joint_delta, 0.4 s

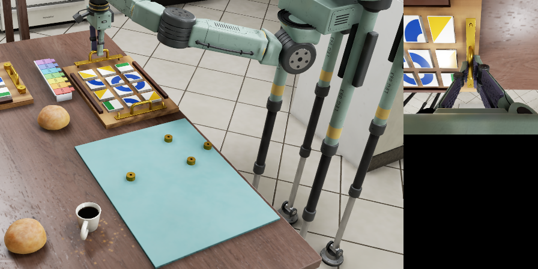R joints 19 100 93 67 79 91 -83, 610 -507 73, 0 0 -100, -5 -100 0, 9. Torso joints 573. Base. Camera 1369 1023 986, -51 -63 -59, -82 57 11

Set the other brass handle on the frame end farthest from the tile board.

R500493505503505492499491 B500500500
